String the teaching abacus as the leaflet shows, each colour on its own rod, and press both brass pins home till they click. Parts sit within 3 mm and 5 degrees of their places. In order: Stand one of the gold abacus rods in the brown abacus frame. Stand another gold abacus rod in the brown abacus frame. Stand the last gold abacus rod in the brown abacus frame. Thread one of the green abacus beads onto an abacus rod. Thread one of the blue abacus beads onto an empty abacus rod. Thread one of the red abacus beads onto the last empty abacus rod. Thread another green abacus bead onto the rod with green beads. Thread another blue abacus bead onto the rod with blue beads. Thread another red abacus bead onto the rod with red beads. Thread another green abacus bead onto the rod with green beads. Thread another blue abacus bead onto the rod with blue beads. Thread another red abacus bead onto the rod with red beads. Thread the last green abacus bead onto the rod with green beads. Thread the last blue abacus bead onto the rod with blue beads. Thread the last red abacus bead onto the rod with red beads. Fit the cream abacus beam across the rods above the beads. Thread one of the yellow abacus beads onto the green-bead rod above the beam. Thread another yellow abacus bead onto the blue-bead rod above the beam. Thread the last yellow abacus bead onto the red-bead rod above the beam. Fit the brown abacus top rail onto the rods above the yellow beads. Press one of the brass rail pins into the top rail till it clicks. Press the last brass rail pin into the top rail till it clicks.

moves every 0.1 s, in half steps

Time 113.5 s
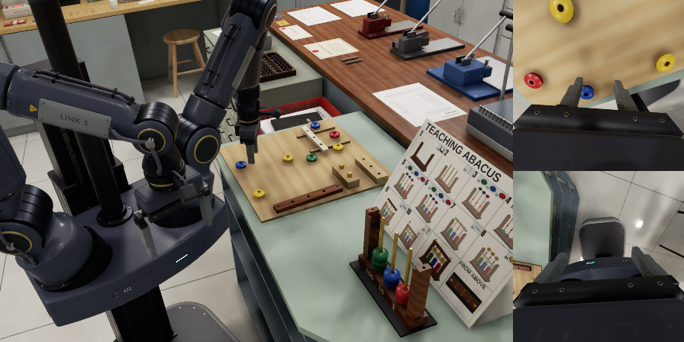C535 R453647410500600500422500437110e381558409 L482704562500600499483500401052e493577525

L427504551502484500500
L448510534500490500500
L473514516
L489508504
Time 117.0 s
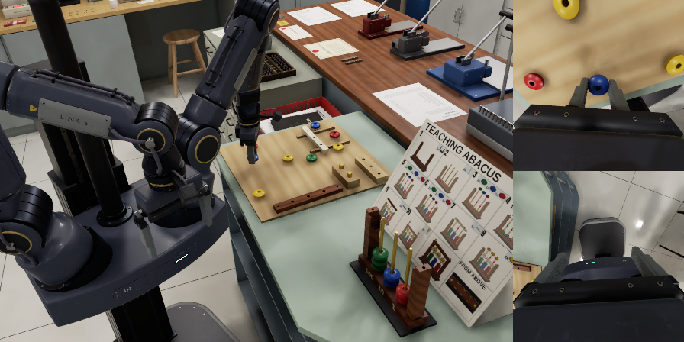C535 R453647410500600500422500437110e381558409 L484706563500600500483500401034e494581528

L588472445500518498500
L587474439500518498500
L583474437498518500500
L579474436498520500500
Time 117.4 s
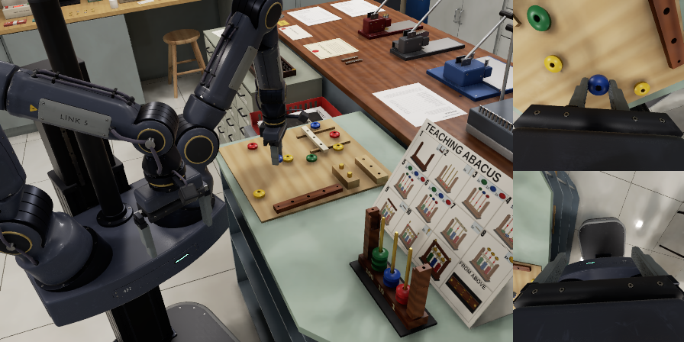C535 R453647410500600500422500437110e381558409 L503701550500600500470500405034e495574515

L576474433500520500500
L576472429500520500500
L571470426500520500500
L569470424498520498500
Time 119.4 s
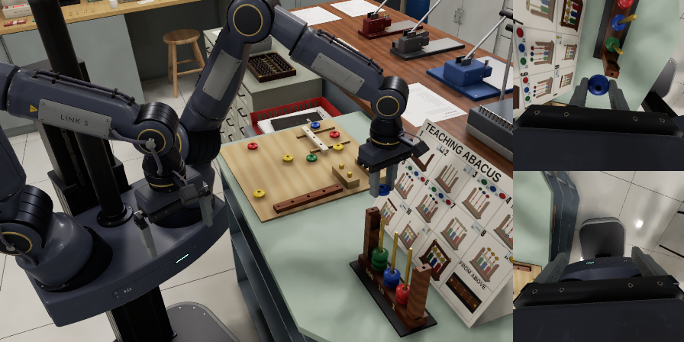C535 R453647410500600500422500437110e381558409 L558665456500600500411500455034e494568482

L511474396498518500500
L507484398498516500500
L502502413500514498500
L498518427500512498500
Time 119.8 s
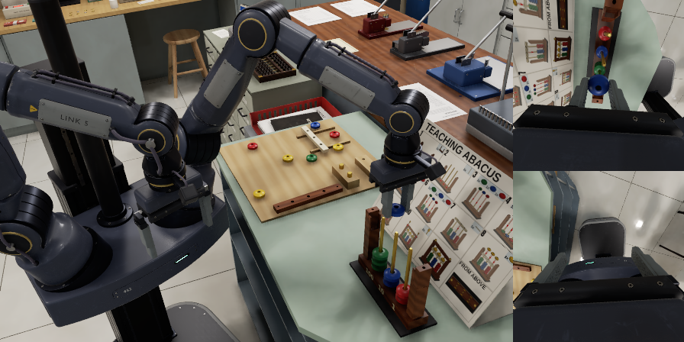C535 R453647410500600500422500437110e381558409 L560664435500600501406500466034e497572472

L497530457498508500500e512520463
L497532483498506500500
L498520498
hold
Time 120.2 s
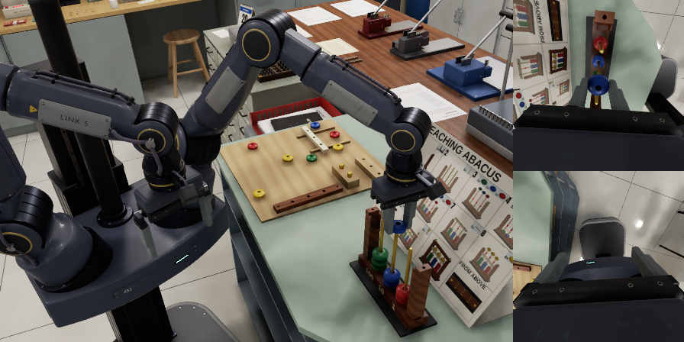C535 R453647410500600500422500437110e381558409 L560670431500600500405500469034e499575466

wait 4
L496496501
hold
hold
hold
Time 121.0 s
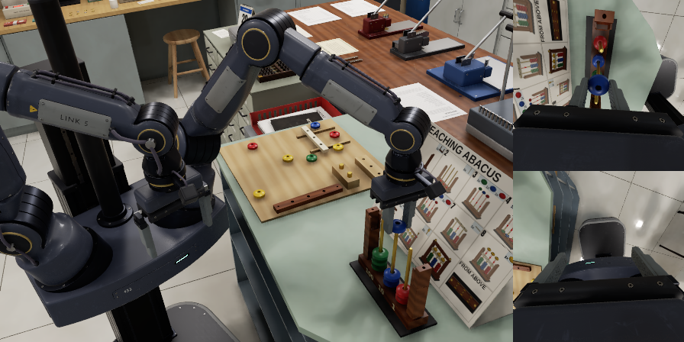C535 R453647410500600500422500437110e381558409 L560669432500600500405500469034e499575467

L498510502
L498524502
L498536500
L498546500
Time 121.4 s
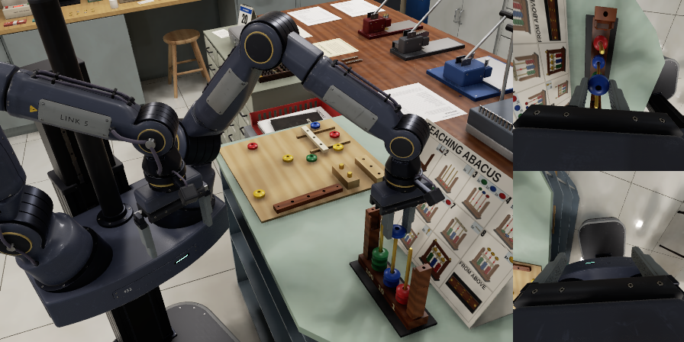C535 R453647410500600500422500437110e381558409 L560674432500600500405500469034e501577465

L496564499
L496574499
L498566502500500500500
L498546502500500500518
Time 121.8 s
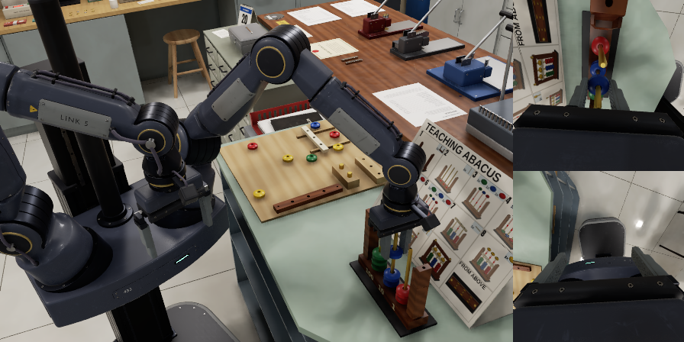C535 R453647410500600500422500437110e381558409 L560689431500600500405500469034e506582462

L498524502
hold
hold
hold
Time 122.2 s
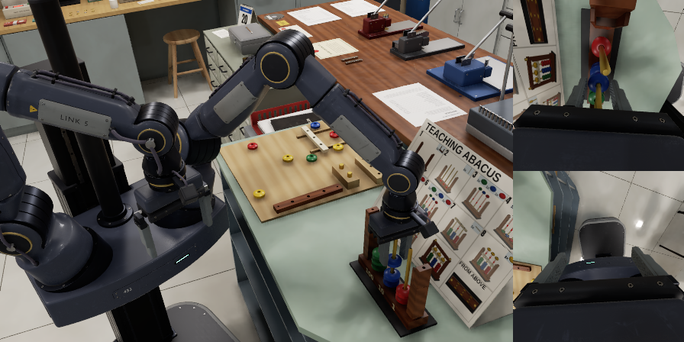C535 R453647410500600500422500437110e381558409 L560693432500600500405500469046e507584461

hold
hold
hold
L498474500
L498448500
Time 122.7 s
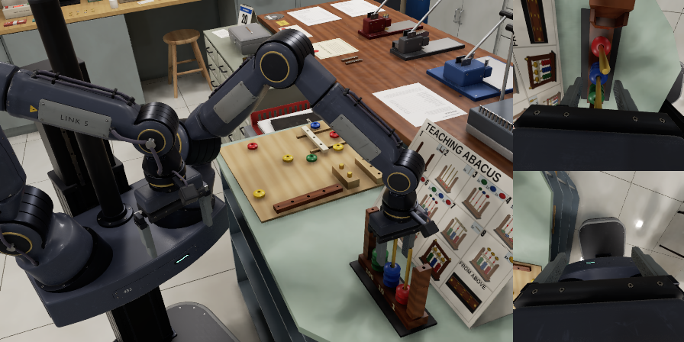C535 R453648410500600500422500437110e381558409 L560691432500600500405500469052e506583461

L498420500
L498406502
L498412510500498500500
L500430524500494500500
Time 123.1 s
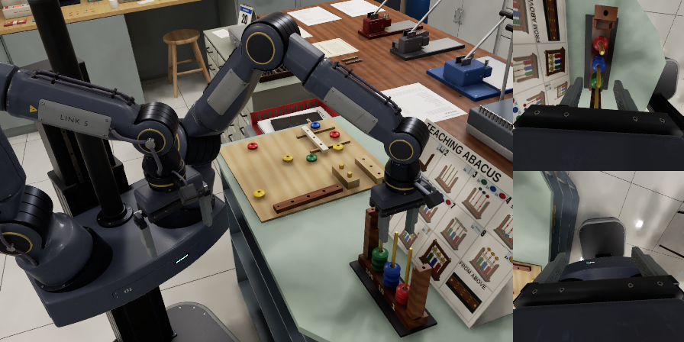C535 R453647410500600500422500437110e381558409 L560673432500600500405500469052e500576467

L503456557500490500500
L502480585500488500500
L499496605500484500500
L496508609500482500500
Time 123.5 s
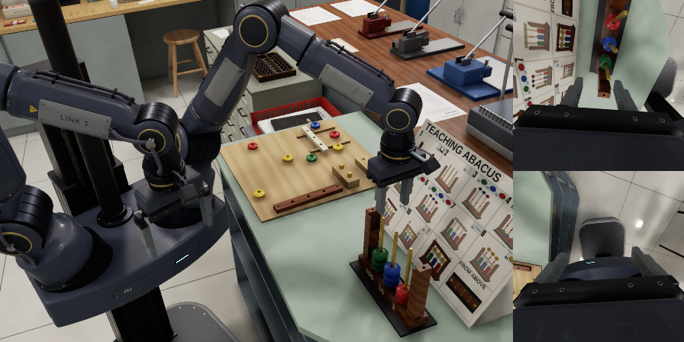C535 R453647410500600500422500437110e381558409 L560667449500600500408500460052e497571476

L492516610502482500500
L489520608502482500500
L484522609500482500500
L481522606500482500500
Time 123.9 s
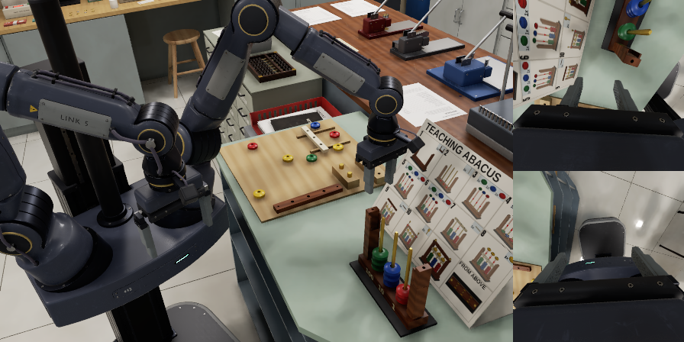C535 R453647410500600500422500437110e381558409 L558672473500600500415500448052e495569486

L477522606500482500500
L473524605500480500500
L471524605502480500500
L469522602502480498500
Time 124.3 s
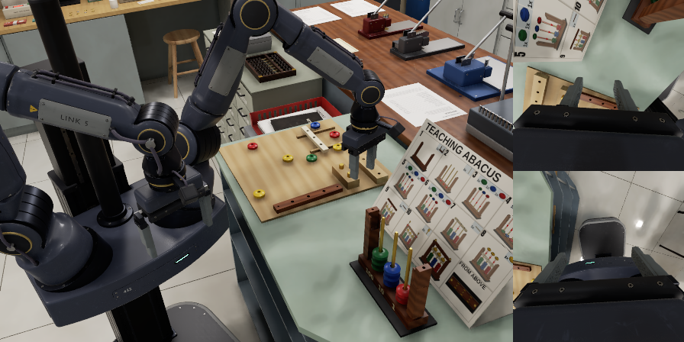C535 R453647410500600500422500437110e381558409 L553677496500600500423500436052e493568493

L465522602500480498500
L462522599500480500500e503504517
L457522602500478500500
L456522598500480500500
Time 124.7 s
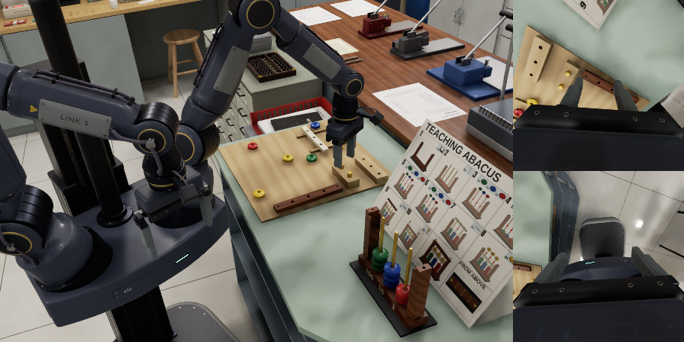C535 R453647410500600500422500437110e381558409 L545683518500600500435500424052e494569498

L452520597502480500500
L450520597502478500500
L444520596500478500500
L442520596500480500500
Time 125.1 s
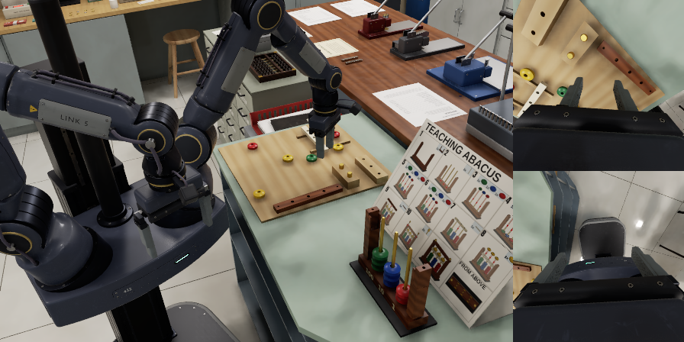C535 R453647410500600500422500437110e381558409 L534688539500600500447500415052e496571504

L440518594500480500500
L439516589500480500500
L435516587502480500500
L434516584502480500500
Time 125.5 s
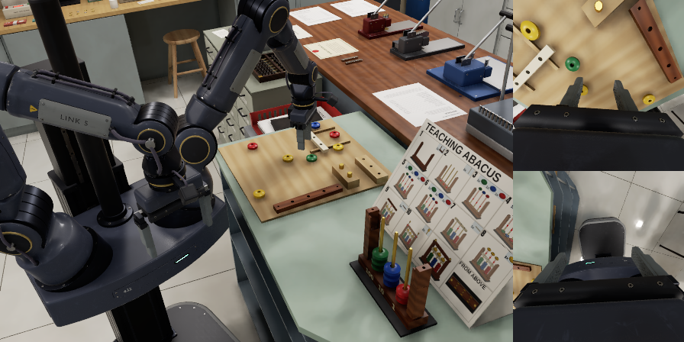C535 R453647410500600500422500437110e381558409 L521692559500600500461500408052e499576512

L428516583502482500500
L424514583500482500500
L424514579500482498500
L422516579500482500500e505534554
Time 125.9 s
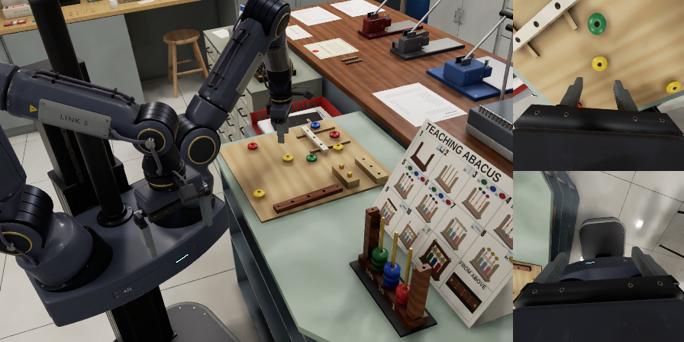C535 R453647410500600500422500437110e381558409 L505696577500600500474500403052e500582523

L417516576500482500500e503538555
L418518570502484500500
L419522564502484500500
L427526553500486500500
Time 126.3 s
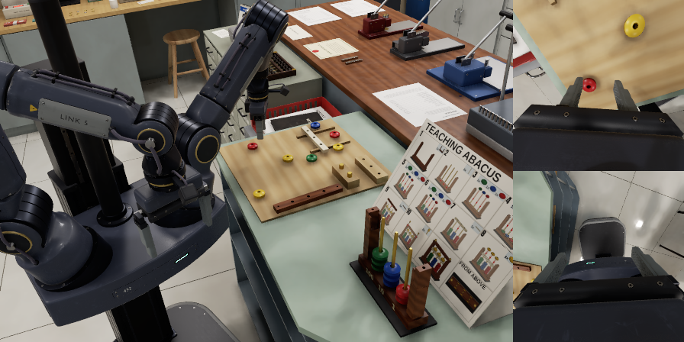C535 R453647410500600500422500437110e381558409 L487700593500600500487500401052e499590535

L448530534500490500500
L473530516502494500500
L489518504
hold
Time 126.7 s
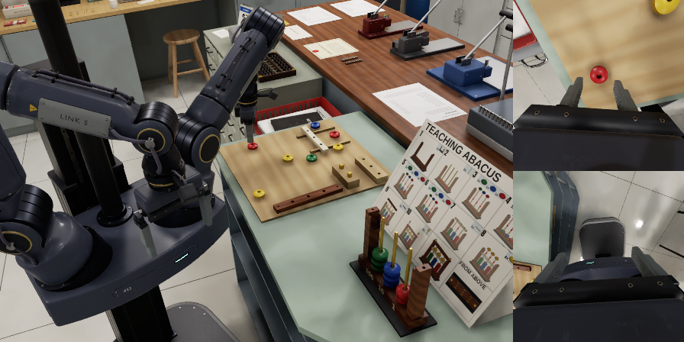C535 R453647411500600500422500437110e381558409 L480706598500600500492500400052e497596542

hold
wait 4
L500500498
hold
hold
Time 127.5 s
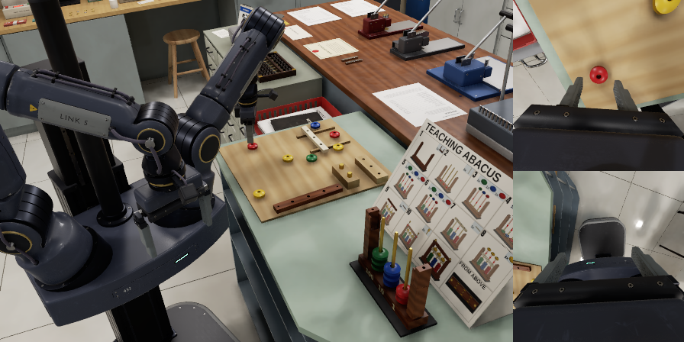C535 R453647411500600500422500437110e381558409 L480706598500600500492500400052e497596542

hold
L500518498
L500540498
L500544500
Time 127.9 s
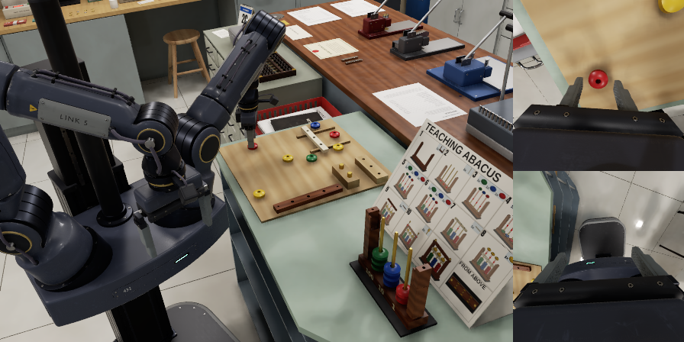C535 R453647411500600500422500437110e381558409 L480712597500600500492500400052e498598544

L498534500500500500460
L498520498500500498460
L498510498500500498460
L498502500500500500460
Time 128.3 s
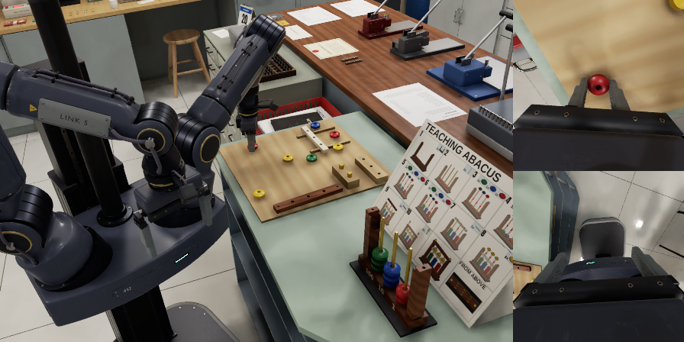C535 R453647410500600500422500437110e381558409 L480716597500600500492500400035e498602546

L498500500500500500465
hold
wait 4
L500478498
L505456495500504500500
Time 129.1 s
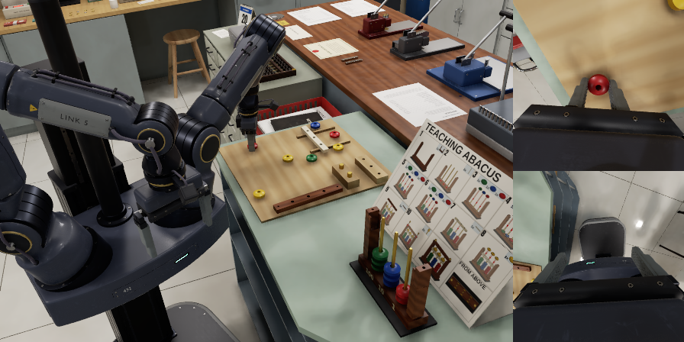C535 R453647411500600500422500437110e381558409 L480715597500600500492500400034e497600545

L526440480500508500500
L549436463500510500500
L563442449500512500500
L571452439500516500500
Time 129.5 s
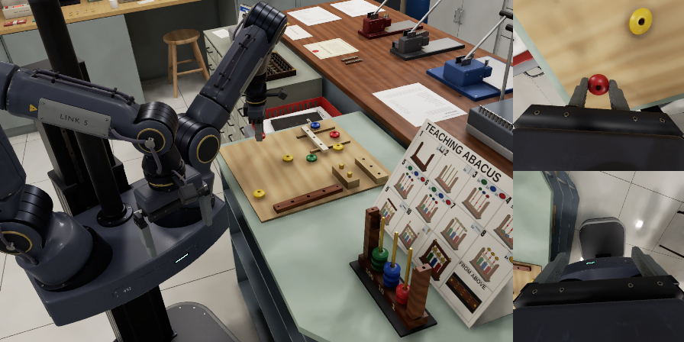C535 R453647410500600500422500437110e381558409 L490702590500600500485500401034e499589534

L572462433500516502500
L572466429500516500500e507462434
L571470424498516500500
L572470421498516500500
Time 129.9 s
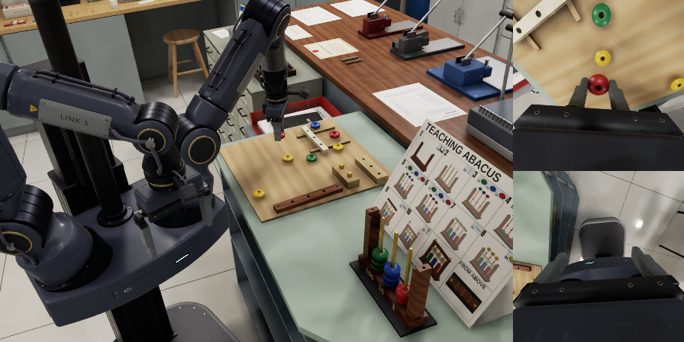C535 R453647410500600500422500437110e381558409 L506695575500600500473500404034e500580520

L568472420500516500500
L564474419500518500500
L562476417498518500500
L561476415498518500500
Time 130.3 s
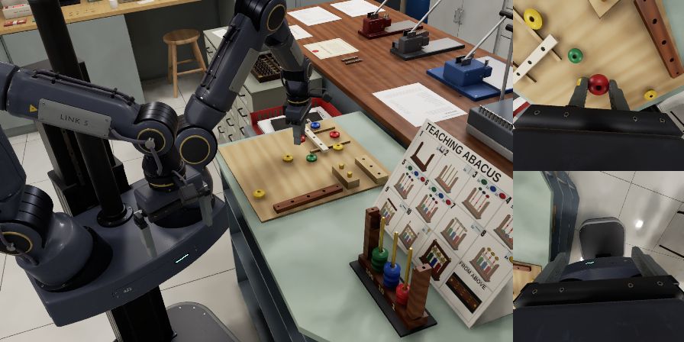C535 R453647410500600500422500437110e381558409 L521689557500600500460500408034e496573510

L559478412500518500500
L557478412500518500500
L553478411498518500500
L552476407498520498500
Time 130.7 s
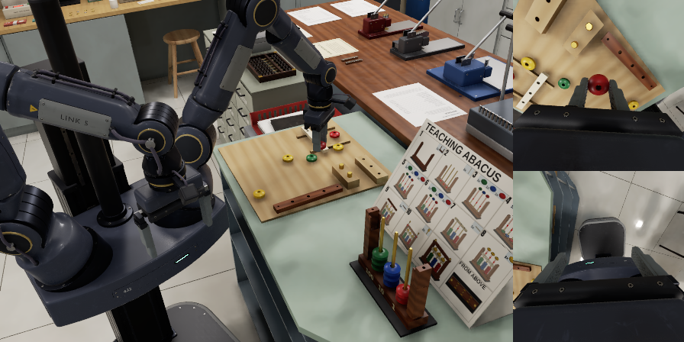C535 R453647410500600500422500437110e381558409 L534684538499600500448500415034e493569503

L548478406500520498500
L546478404500518500500
L544478406498518500500
L542478404498520500500
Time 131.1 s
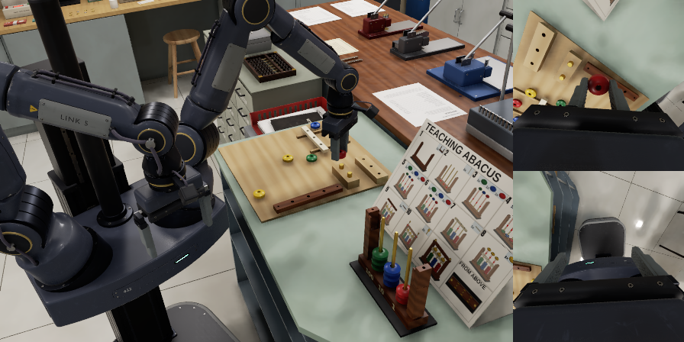C535 R453647410500600500422500437110e381558409 L545680517500600500436500423034e491567499

L538478403500520500500
L534478402500518500500
L533478400498518500500
L530480402498518500500
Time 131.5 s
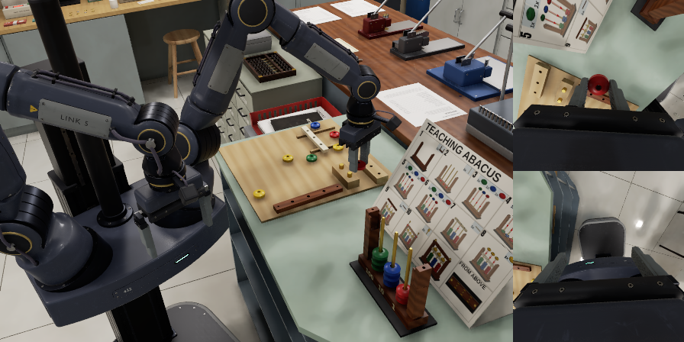C535 R453647410500600500422500437110e381558409 L553675496500600500426500433034e492567494

L529480399500518500500e514506462
L525478399500518500500e513506458
L521478398500518500500
L519480396498518500500
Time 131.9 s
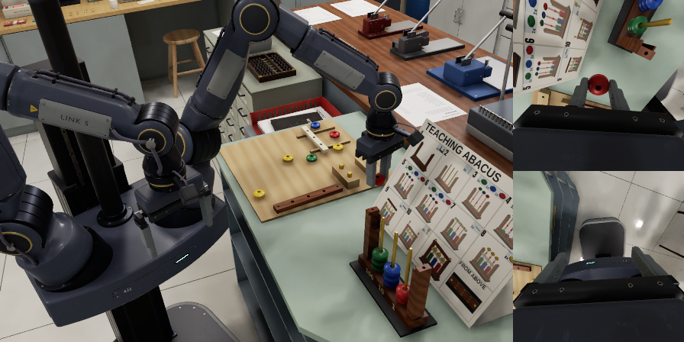C535 R453647410500600500422500437110e381558409 L560671473499600501417500444034e496569485

L516482399498516498500
L513482397500516498500
L509482394500516500500
L507482394498516500500
